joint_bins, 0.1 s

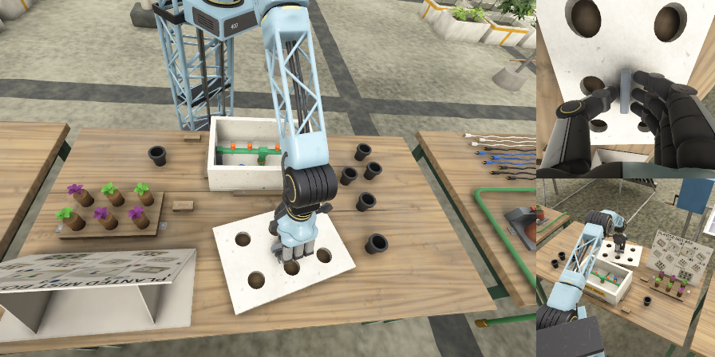R joints 34 68 2 60 -2 49 -3, 796 -487 57, 4 -2 -100, 87 -50 5, 21, tips 0 -24 176, 30 20 178, 0 20 178, -30 20 178. Torso joints 581. Camera 859 -771 716, -30 51 -81, 77 63 12

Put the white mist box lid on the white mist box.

128 128 128 128 128 128 128 0 128 128 128 128 128 128 128 128 128 128 128 128 128
